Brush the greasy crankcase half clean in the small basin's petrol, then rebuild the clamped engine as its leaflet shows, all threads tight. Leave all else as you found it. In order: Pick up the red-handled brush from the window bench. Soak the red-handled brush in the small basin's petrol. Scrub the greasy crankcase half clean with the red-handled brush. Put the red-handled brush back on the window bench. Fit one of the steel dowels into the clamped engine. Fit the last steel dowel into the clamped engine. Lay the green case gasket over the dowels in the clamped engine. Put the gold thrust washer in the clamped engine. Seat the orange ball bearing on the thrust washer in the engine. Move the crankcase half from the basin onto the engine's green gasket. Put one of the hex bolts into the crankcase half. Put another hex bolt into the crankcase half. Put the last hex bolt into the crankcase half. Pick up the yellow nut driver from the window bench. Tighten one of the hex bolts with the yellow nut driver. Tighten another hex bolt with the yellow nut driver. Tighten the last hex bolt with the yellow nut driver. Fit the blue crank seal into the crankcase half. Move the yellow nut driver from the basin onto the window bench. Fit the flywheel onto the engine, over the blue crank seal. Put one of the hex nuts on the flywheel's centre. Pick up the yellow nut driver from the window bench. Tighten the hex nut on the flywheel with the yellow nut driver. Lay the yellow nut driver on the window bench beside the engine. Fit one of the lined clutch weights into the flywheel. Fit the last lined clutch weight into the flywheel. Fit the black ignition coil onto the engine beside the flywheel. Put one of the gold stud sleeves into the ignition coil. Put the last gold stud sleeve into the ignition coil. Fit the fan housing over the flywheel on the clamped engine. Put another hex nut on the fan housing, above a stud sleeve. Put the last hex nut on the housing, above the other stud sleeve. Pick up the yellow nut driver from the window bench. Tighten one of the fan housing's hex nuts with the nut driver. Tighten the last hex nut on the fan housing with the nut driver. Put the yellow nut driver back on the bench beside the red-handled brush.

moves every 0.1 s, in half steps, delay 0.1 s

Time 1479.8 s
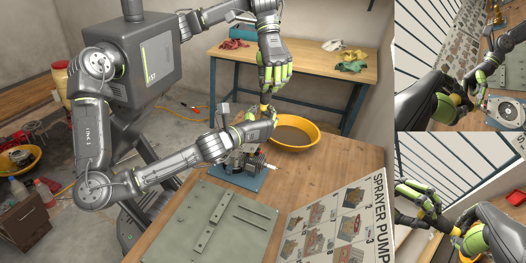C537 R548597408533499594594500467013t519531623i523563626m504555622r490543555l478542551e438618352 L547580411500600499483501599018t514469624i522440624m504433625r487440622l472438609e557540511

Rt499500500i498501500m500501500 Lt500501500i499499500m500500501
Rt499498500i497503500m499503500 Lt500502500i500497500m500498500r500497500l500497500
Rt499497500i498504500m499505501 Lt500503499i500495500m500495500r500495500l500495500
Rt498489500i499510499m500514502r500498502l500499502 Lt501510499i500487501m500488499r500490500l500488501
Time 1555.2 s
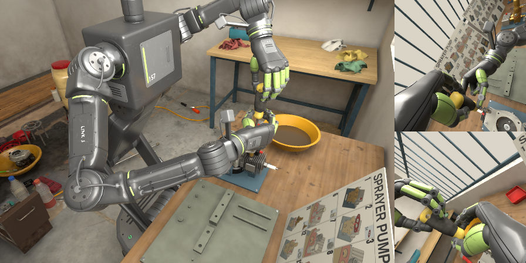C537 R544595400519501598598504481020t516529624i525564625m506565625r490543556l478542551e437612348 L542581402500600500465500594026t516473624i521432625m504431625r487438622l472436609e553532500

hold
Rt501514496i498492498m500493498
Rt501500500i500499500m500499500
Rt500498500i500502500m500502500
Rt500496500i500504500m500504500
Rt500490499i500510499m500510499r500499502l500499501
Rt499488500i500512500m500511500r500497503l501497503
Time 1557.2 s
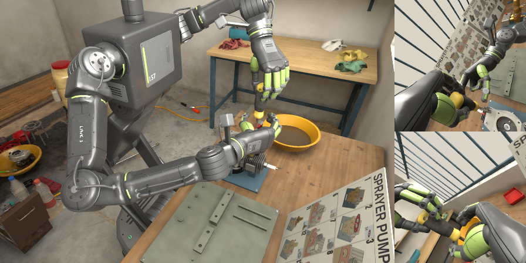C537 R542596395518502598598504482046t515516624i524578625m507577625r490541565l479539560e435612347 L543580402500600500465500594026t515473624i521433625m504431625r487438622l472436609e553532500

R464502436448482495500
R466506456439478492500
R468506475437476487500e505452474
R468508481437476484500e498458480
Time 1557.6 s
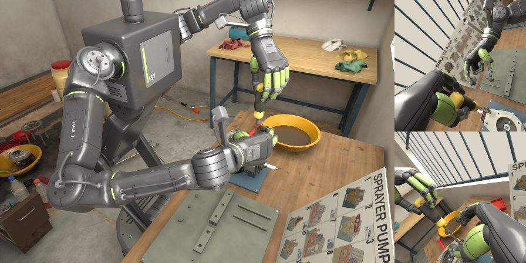C537 R535599382506540591600494496046t515516624i524578625m507577625r490541566l479539560e434604342 L542581402500600500465500594026t515473624i521433625m504431625r487438622l472436609e553532500

R466508480440478480500e491466485
R466508480440478476500
R464510480443476472500
R464510482445476468500
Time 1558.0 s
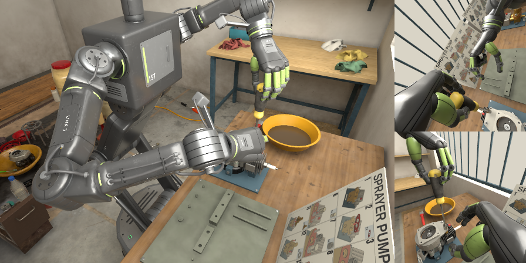C537 R528603377504577564596480518046t515516624i524578625m507577625r490541566l479539560e432595338 L543580402500600500465500594026t515473624i521433625m504431625r487438622l472436609e553532500

R463510484449478469500
R467510487455480469500
R477508492468484477500
R490502499487492489500 L500498504
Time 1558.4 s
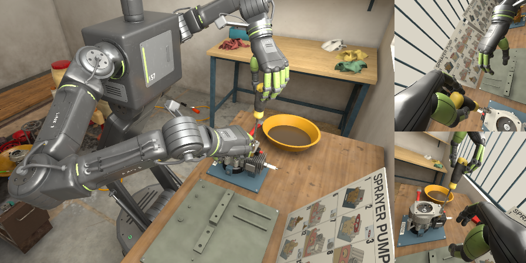C537 R521606371516593533586470542046t515516624i524578625m507577625r490541566l479539560e423592337 L542580402500600500465500594026t515473624i521433625m504431625r487438622l472436609e553532500

hold
hold
hold
L498496504500526500500t501475492i499516495m500510497
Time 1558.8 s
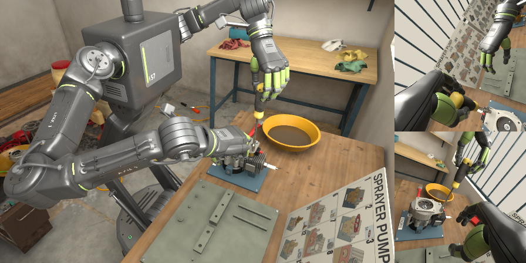C537 R520606371519593531584469544046t515516624i524578625m507577625r490541566l479539560e421592337 L543581402500600500465500594026t515473624i521433625m504431625r487438622l472436609e554532500

L498496504500552500500t502473491i499517495
L500498504500570500500t502471489i499518494m500511496e526570499
L500498504498582500500t503467486i499521492m501513495e528594481
L502498504498592500500t504463483i499523491m501514494
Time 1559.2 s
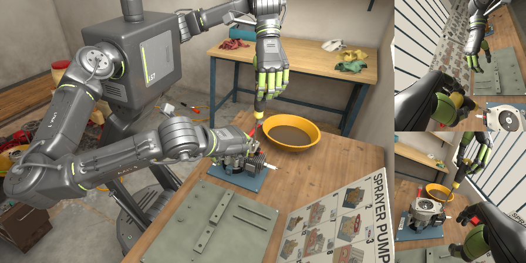C537 R520606371519593531584469544046t515516624i524578625m507577625r490541566l479539560e421592337 L542580402500600500507500600024t515472624i521433625m503431625r487438622l472436609e557540501

R498498502 L500498504500598500500
L498496504500600500500t504462482i498524491m501517494r500502500l501502500
L498496504498602500500
L500496504498602498500e473502407
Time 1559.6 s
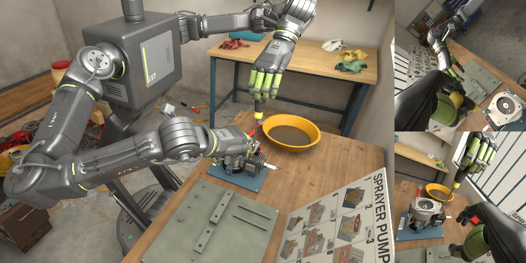C537 R520606371518593531584469544046t515516624i524578625m507577625r490541566l479539560e421592337 L543581403500600500572500569023t515471623i523435625m503431625r487439622l472437609e559555490

L500498504498600498500
L500496504500588498500e457482409
L500496504500572498500e457470427
L500496504500546498500
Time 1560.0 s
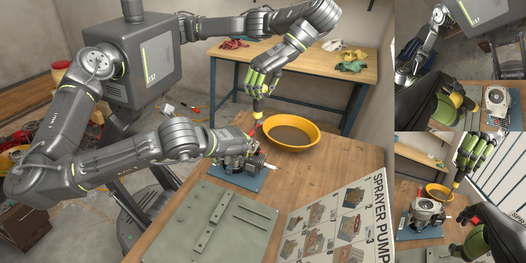C537 R520606371518593531584469544046t515516624i524578625m507577625r490541566l479539560e421592337 L543581403499600499599501512023t515471623i522435625m503431626r487440622l473438609e552554472

hold
hold
Lt504466486i498521492m501516494
Lt501484495i499510497m501507498
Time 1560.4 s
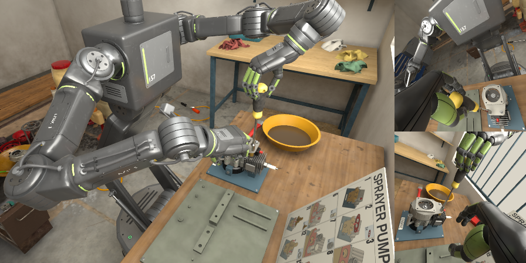C537 R520606371518593531584469544046t515516624i524578625m507577625r490541566l479539560e421592337 L543581403499600499600501492023t515471623i522435625m503431626r487440622l473438609e548552466

Lt500501500i500499500m500499500
Lt500502500i500497500m500497500r500497500l500497500
Lt500503500i500496500m500496500r500495500l500495500
Lt500512500i499489500m500489500r500483500l500487501
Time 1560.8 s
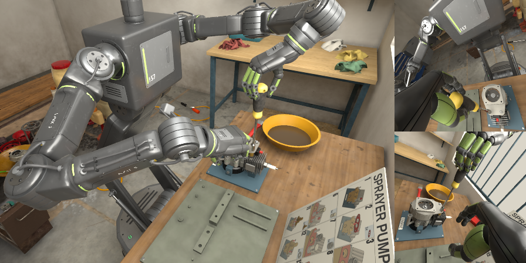C537 R520606371519593531584469544046t515516624i524578625m507577625r490541566l479539560e421592337 L543580403500600499600500492028t515474624i523432625m503428626r487438622l473436609e548552466

Lm501491499l500487500
Lt500507500i499494500m501497499l500489500
Li499499500m501502500
L500498504500496500500
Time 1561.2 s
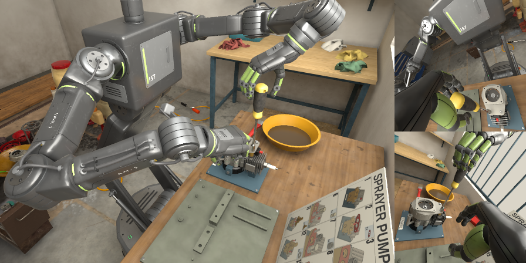C537 R520606371518593531584469544046t515516624i524578625m507577625r490541566l479539560e421592337 L543580403500600499600500492048t515484624i522422625m504421625r487423622l473421609e548552466

L498498504500490500500
L498500504500466500500e519496532
L498500504500438500500
L499498506500416500500
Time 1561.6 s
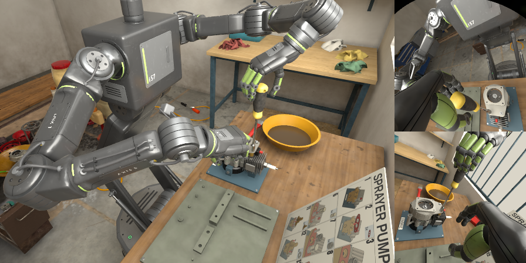C537 R520606371519593531584468544046t515516624i524578625m507577625r490541566l479539560e421592337 L543581402500600500599500511047t515484624i521423625m504422626r487422622l473420610e551551470

L497500506500404500500
L496500504500400500500e525484591
L496500502500398500500
L496498502498400500500
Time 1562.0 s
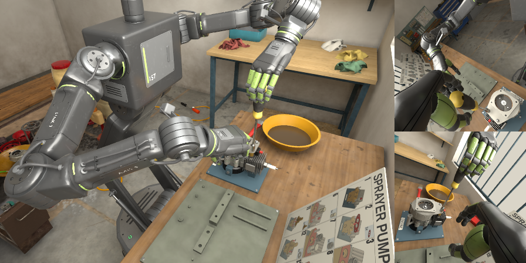C537 R520606371518593531584469544046t515516624i524578625m507577625r490541566l479539560e421592337 L543581403501600501567499574047t515484624i521423625m504422626r487422622l473420610e558550489

L498498502498404500500e490440555
L498498502498408500500
L498498502498412500500e472422517
L500498502500414500500
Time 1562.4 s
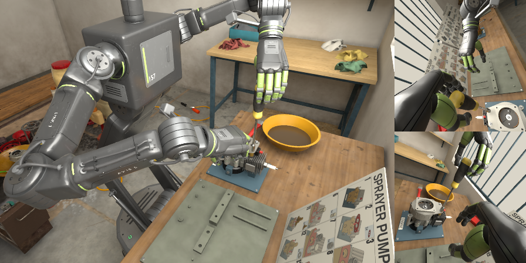C537 R520606371519593531584469544046t515516624i524578625m507577625r490541566l479539560e421592337 L542581402501600501501499600047t515484624i521423625m504422626r487422622l473420610e556538501

L500498502500414500500
L500498502500412500500e456434463
L500496502500406500500
L500498502500400498500
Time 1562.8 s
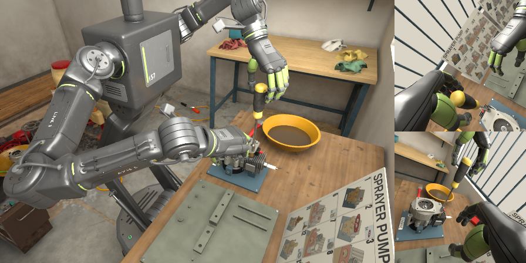C537 R520606371518593531584469544046t515516624i524578625m507577625r490541566l479539560e421592337 L543581402500600501439500579047t515484624i521423625m504422626r487422622l473420610e548522498

L500498502500398498500e438458419
L500496500500398500500
L500496502502398500500
L500498502502398500500e473524413
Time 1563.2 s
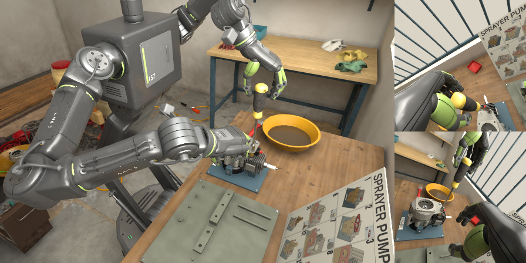C537 R520606371519593531584469544046t515516624i524578625m507577625r490541566l479539560e421592337 L543581402500600500401500514047t515484624i521423625m504422626r487422622l473420610e535513482

L500500502500398500500e503562416
L500500504500400500500e518586421
L497500506502412500500e507574434
L497500506502430502500e481532450
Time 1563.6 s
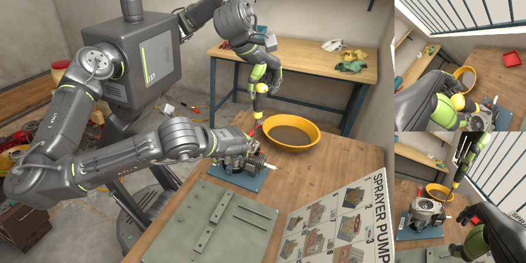C537 R520606371518593531584469544046t515516624i524578625m507577625r490541566l479539560e421592337 L543581402501600499418500442047t515484624i521423625m504422626r487422622l473420610e534523465

L496500504502458502500
L496498504500484500500
hold
hold
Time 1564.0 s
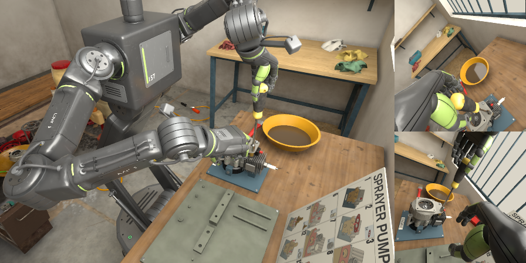C537 R520606371519593531584468544046t515516624i524578625m507577625r490541566l479539560e421592337 L543581402501600500437501423047t515484624i521423625m504422626r487422622l473420610e531527458

hold
hold
L496498500
L494498497
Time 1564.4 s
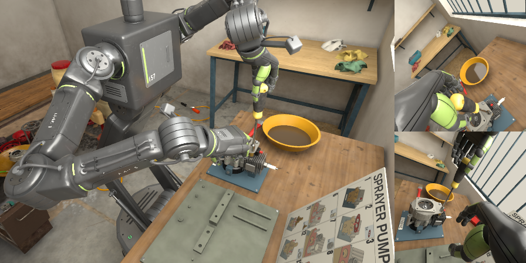C537 R520606371518593531584469544046t515516624i524578625m507577625r490541566l479539560e421592337 L543581402500600500436500423047t515484624i521423625m504422626r487422622l473420610e531528458

Le491498493
hold
hold
hold
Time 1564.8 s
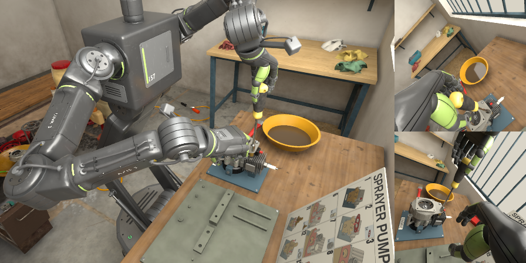C537 R520606371519593531584469544046t515516624i524578625m507577625r490541566l479539560e421592337 L543581401500600500436500423047t515484624i521423625m504422626r487422622l473420610e530527457

hold
Lt500495501i500505500m500506500r500505500l500503500
hold
Lt500495500i500505500m500506500r500505500l500504500
Lt500495500i500505500m500506500r500505500l500503500
Lt500495500i500505500m500506500r500505500l500504500
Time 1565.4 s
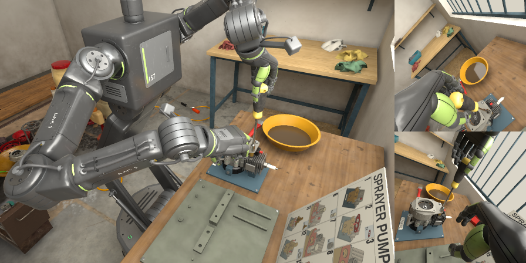C537 R520606371519593531584469544046t515516624i524578625m507577625r490541566l479539560e421592337 L543581401500600500436500423037t515479625i521428625m504428626r487427622l473423609e530527457

Lt500496500i500505500m500506500r500505500l500504500
Lt500500499i500505500m500501500r500505500l500504500
Li500505500m500500499r500505500l500504500
Li500505500r500505500l500505500
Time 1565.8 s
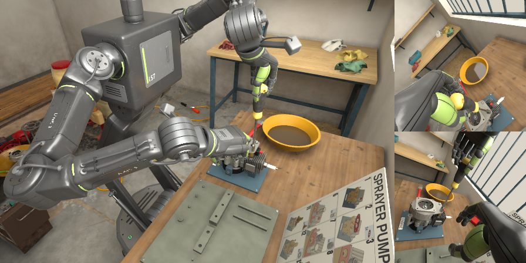C537 R520606371519593531584469544046t515516624i524578625m507577625r490541566l479539560e421592337 L543581401500600500436500423029t515477625i521434626m504433626r487434622l473428610e530527457

Lt501490499i500504499m500504499r500504500l500508500
Lt502473493i499511496m500509498
Lt503467489i499514494m500510497
L498498504500504500500i499516494
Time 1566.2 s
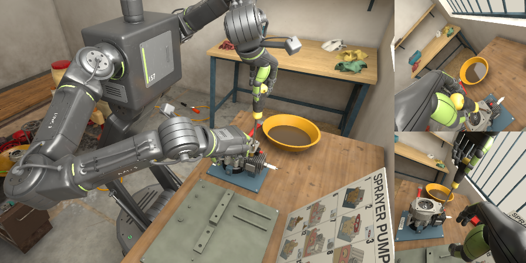C537 R520606371519593531584469544046t515516624i524578625m507577625r490541566l479539560e421592337 L543581401500600500436500423026t515475624i521436626m504433626r487439622l472437610e530527457

L498498504500526500500t503469489i499518494m501513496r500502500l500502500e517508510
L500498504500554502500t502469488i499519493m501513495e537514528
L500498504500578502500t503467487i499520493m501514495
L497498506498594500500t503463484i499522491m501515494e536482562
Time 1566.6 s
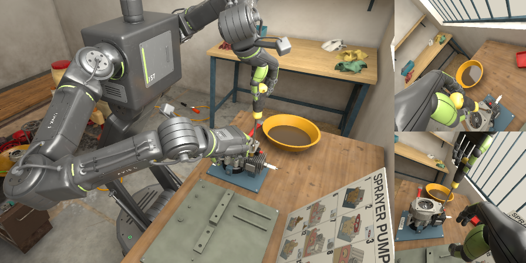C537 R520606371519593531584468544046t515516624i524578625m507577625r490541566l479539560e421592337 L543581401500600501422500438025t516474624i521435625m504433626r487441622l472439610e534528461

L497498506498600500500t504460482i499524491m501516494
L495500506498602500500
L498500504498604500500m500517493
L498500504500604500500t503461482i498524490
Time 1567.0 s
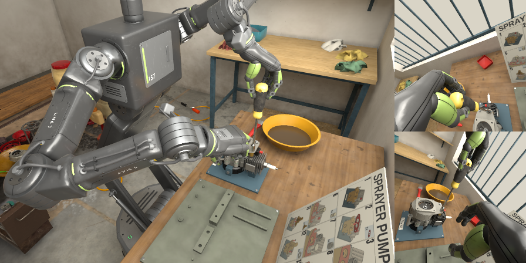C537 R520606371519593531584468544046t515516624i524578625m507577625r490541566l479539560e421592337 L542581401501600500400501508024t516473624i522435626m504433626r487441622l472439609e543526476

L497500506500602500500
L497500506500602502500e542546579
L499500506498598502500
L499500506498594502500
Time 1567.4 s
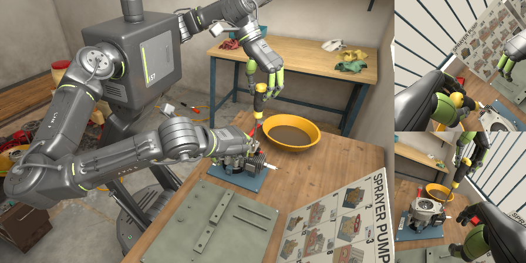C537 R520606371519593531584469544046t515516624i524578625m507577625r490541566l479539560e421592337 L542581402501600500436501577024t516473624i523436625m503433626r487441622l472439609e554534494

L500500504500592502500
L502498502500590502500
L502498504500590500500
L502498504498592500500
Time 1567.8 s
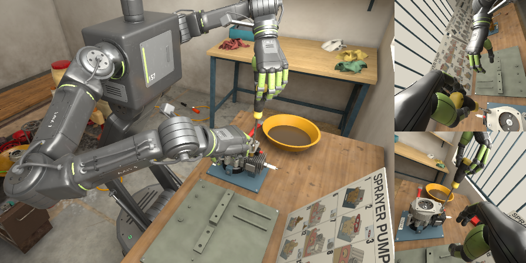C537 R520606371519593531584469544046t515516624i524578625m507577625r490541566l479539560e421592337 L542581402501600499501501600024t515473624i523436625m503433626r487441622l472439609e559547500

L502498504498596500500
L502498504500600500500
L500498504500602500500
L502498504498604498500
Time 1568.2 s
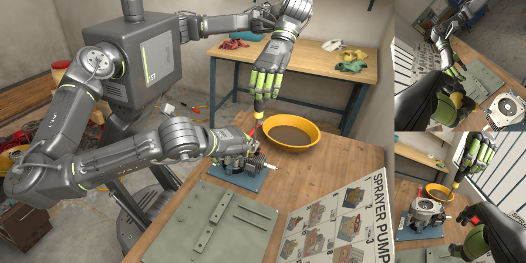C537 R520606371518593531584469544046t515516624i524578625m507577625r490541566l479539560e421592337 L543581403500600498568501574024t515473624i524436625m503433626r487441622l472439609e559557490

L502498504498598498500e463484406
L500498504500580498500e462468420
L500496504500556498500
L500496504500528498500t506462483i496524490m502518492
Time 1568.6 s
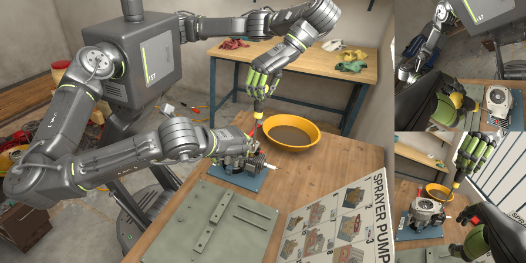C537 R520606371519593531584469544046t515516624i524578625m507577625r490541566l479539560e421591337 L543581403498600498599502511023t514473624i524436625m503433626r487441622l472439609e552555472

Lt505467486i496522491m502516493
Lt505473490i497518493m502514494
hold
Lt502482495i499511497m501509497
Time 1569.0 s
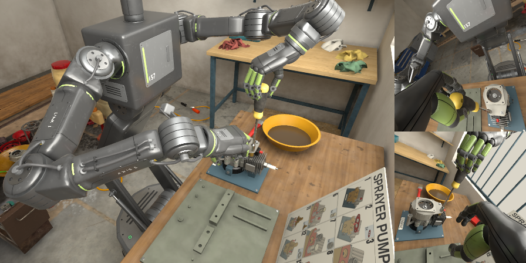C537 R520606371518593531584469544046t515516624i524578625m507577625r490541566l479539560e421592337 L543581403498600498600502499024t515474624i522435625m504433626r487441622l472439609e550554468

Lt499496500i500502500m500501500
Lt499501500i500498500m499498500r500498500l500498500
Lt499502500i500496500m499496500r500496500l500496500
Lt500506499i500492499m500493499r500488500l500489500
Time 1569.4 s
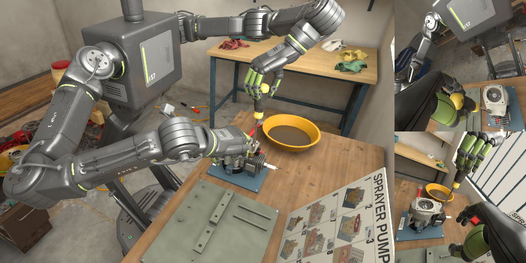C537 R520606371519593531584469544046t515516624i524578625m507577625r490541566l479539560e421592337 L543581403499600498600501499028t515476625i522434626m504432626r487441622l472439610e550554468

Lt500511499i499487499m501488499r500486500l500487501
Lt500507500i499492500m501493500r500489500l500488500
L500498504m500498500r500492500l500492499
L500498504500498500500t500499500
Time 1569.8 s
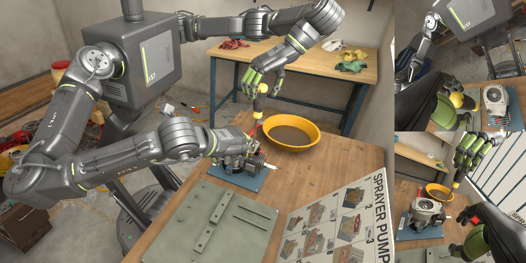C537 R520606371519593531584469544046t515516624i524578625m507577625r490541566l479539560e421592337 L543581403499600498600501499046t515484624i522423625m504422625r487428622l472426610e550554468

L500498504500494500500t500499500
L498498504500478500500m500501500e510498519
L498500504502450498500
L498498504502426498500
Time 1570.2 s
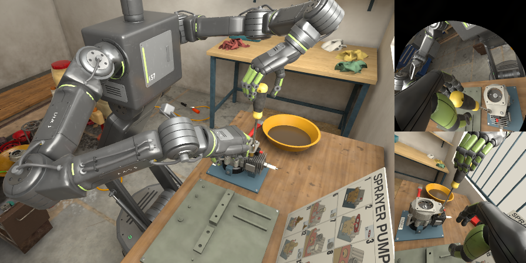C537 R520606371519593531584469544046t515516624i524578625m507577625r490541566l479539560e421592337 L543581402499600499600501507047t515484624i521422625m504422625r487422622l472421609e551554470

L496498504500410500500e533498586
L496498502500402500500
L496498502500400500500
L496498500500400500500e507466571
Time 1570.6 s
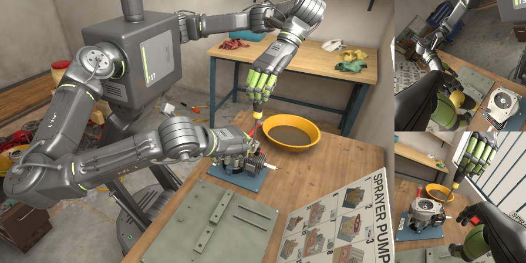C537 R520606371519593531584469544046t515516624i524578625m507577625r490541566l479539560e421591337 L543581402501600500575499566047t515484624i521422625m504423625r487422622l472421609e558553488

L496496500500402500500
L496496500498406500500e486432541
L498498502498410500500
L500498504500412500500e472428499
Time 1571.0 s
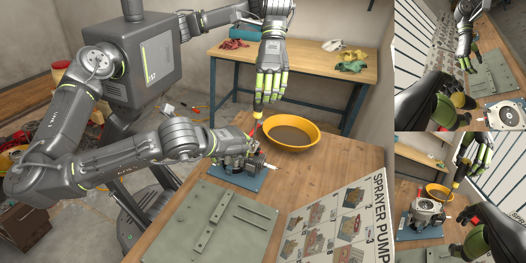C537 R520606371519593531584469544046t515516624i524578625m507577625r490541566l479539560e420592337 L542581402501600501511499599047t515484624i521422625m504423625r487422622l472421609e557542500

L500498502500410500500
L500498500500406500500
L500498500500402500500e456442443
L500496502500400498500
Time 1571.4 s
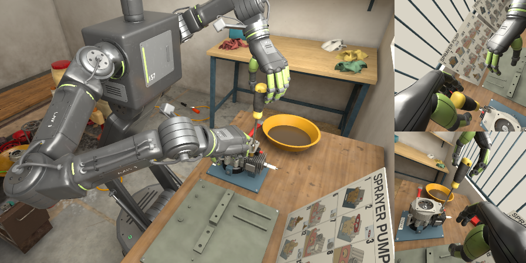C537 R520606371519593531584469544046t515516624i524578625m507577625r490541566l479539560e421592337 L543581402500600501453499588047t515484624i521422625m504423625r487422622l472421609e551527497

L500496502500400498500
L500498502500400498500e446472414
L500498504502398500500
L500496502502398500500e463516414
